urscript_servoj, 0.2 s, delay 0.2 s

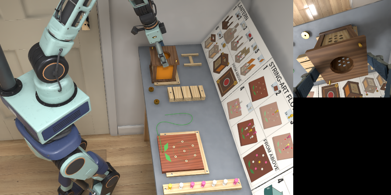R joints 15 32 18 115 -54 28 86, 547 -72 124, 27 -24 -93, 65 76 0, 123. Torso joints 405. Base. Camera -308 -749 1061, 49 44 -75, 69 -72 3
servoj([0.2694, 0.5556, 0.3123, 2.0009, -0.9496, 0.4957, 1.5058])
rq_move(27)
set_torso([0.405])
set_base([0.000, 0.000, 0.0000])

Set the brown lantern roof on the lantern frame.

rq_move(0)
